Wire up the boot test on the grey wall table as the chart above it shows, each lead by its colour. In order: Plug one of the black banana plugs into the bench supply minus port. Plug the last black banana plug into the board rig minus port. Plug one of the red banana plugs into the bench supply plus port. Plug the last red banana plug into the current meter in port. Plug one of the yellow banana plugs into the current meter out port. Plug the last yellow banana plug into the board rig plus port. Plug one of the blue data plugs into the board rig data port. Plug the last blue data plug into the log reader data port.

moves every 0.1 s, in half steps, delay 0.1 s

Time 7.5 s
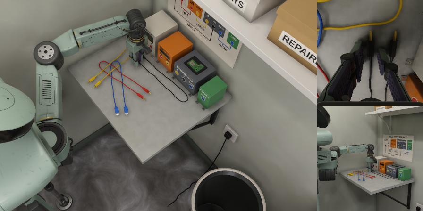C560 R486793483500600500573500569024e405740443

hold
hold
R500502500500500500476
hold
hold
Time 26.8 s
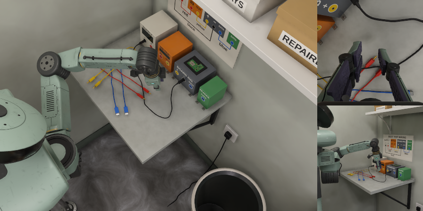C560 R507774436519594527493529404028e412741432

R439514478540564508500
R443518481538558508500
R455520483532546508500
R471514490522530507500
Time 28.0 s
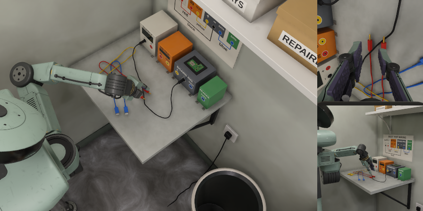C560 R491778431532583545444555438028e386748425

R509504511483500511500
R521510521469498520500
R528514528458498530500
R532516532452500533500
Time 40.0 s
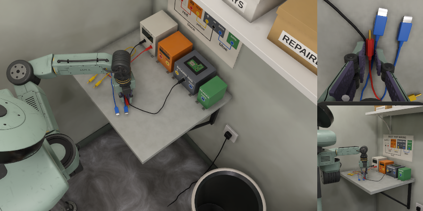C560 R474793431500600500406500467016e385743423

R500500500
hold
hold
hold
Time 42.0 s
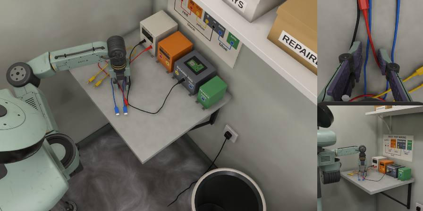C560 R469793447500600500401500484028e383747423

R523498481497486512500
R530496468497482514521
R531498452497482512500e541476512
R529498444497486510500e536476508
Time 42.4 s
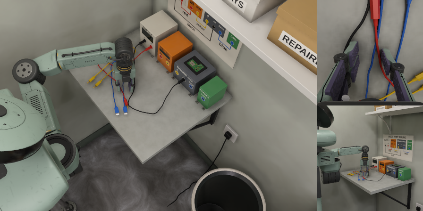C560 R473793444493600498403493475043e390744426

R525498447498490506500e528482506
R520500459498494502500e520492505
R515500475498496502500
R512500493498498506486
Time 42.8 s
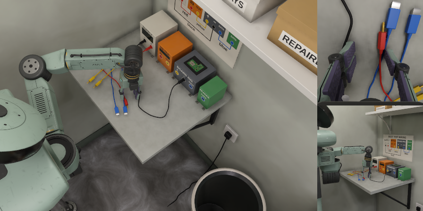C560 R478793433488599496406488467050e396740427

R510500503498500508500
R508502502498502506473
hold
R500504500500500496500
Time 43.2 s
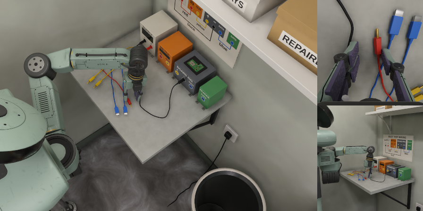C560 R481792433484599494407483467035e401739429

R498504500505500486500
R498504500507500478500
R496504500507500478500
R496504500505500484500e461512488
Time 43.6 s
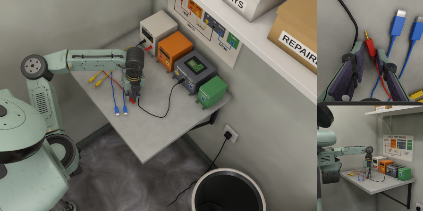C560 R481793433492600497406492467021e396742428

R496502500503500490500
hold
hold
R500502500500500500479
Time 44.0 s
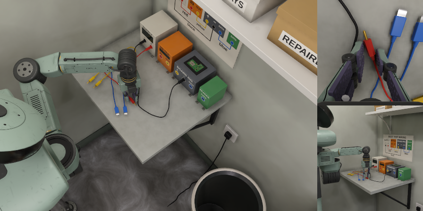C560 R480793432501600500406500467021e390744426

hold
hold
hold
hold
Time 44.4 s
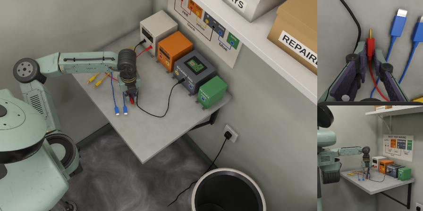C560 R480794432501600500406500467012e390744426

hold
hold
hold
hold
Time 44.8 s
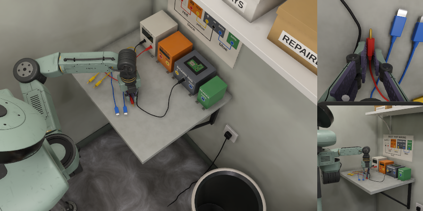C560 R480794432501600500406500467011e390744426

hold
R500492500
R500480500
R502460500500498500500
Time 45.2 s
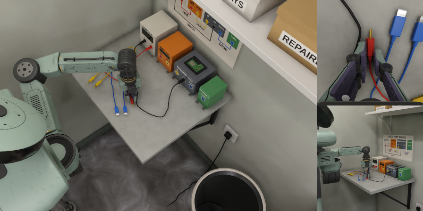C560 R480793432501600500406500467011e390744426

R502446502500494500500e508468494
R505442512500484502500e514462495
R511444523500470500500e518462495
R518464535500450500500e522466497
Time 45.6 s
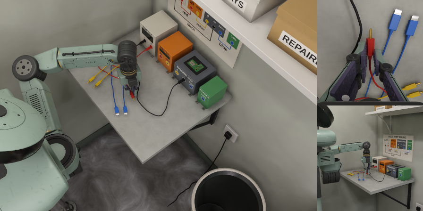C560 R481782434500600500409500459011e392738425

R521480545500436500500e526466497
R523492551500428500500e530472500
R525496556502424500500e530478502
R527500556502422500500e534480504
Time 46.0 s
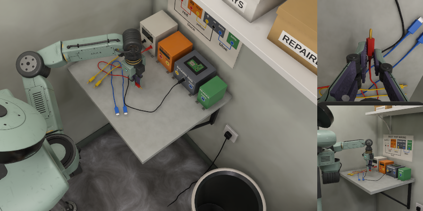C560 R485778443500600499436499423011e397731425

R527500556502422498500
R525500556502422498500e535510514
R525500556500422498500
R527502554500424498500
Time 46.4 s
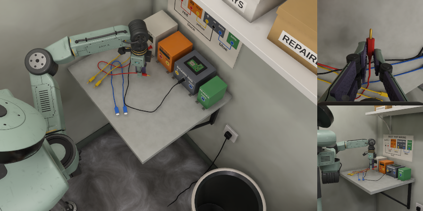C560 R490778454500600500481500402011e405730426

R527500556500422500500
R525500554502426500500e540488502
R523502551502430500500e540490502
R522506543502442500500e534496502
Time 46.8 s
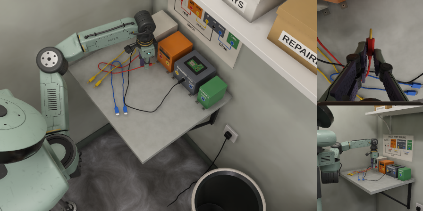C560 R496778466500600500541500409011e414730428

R520512533500458498500e530504506
R519520525500476498500
R515524517502490500500
R514522509
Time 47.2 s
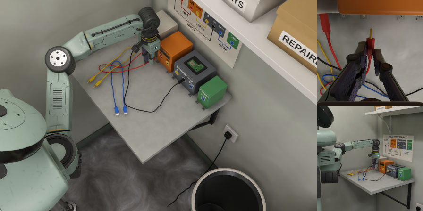C560 R500781473501600500563499423011e420730429

R508514506
hold
hold
hold
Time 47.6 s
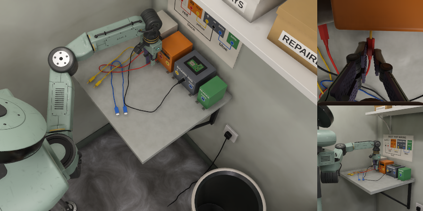C560 R501783474501600501564500423011e422732430

R506500502500498500500
R512500505
R512500507
R510498507
R508498506
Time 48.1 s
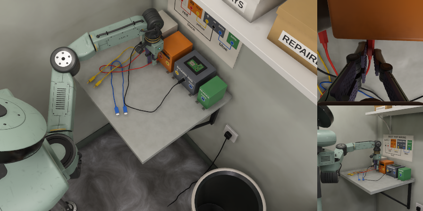C560 R503783475501600500564500423011e425733430

R510500507
R511502511
R513500511
R515500511
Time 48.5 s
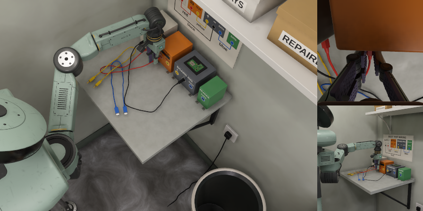C560 R505783476500600500564500423011e427733431

R513500511
R513500511
R513502511
hold
